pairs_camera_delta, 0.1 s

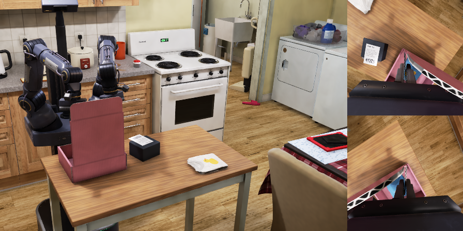R -436 46 1629, -2 98 22, -99 0 -10, 6. L -270 13 1721, 11 95 29, -57 30 -77, 5. Base. Camera 943, 3 -92 -38

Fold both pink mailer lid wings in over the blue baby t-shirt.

R: position x=-2 y=-1 z=+0 rotation rx=+0.9 ry=-3.5 rz=-1.8 grip=+2 | L: position x=+1 y=-2 z=+3 rotation rx=+0.0 ry=+3.4 rz=+2.1 grip=+2
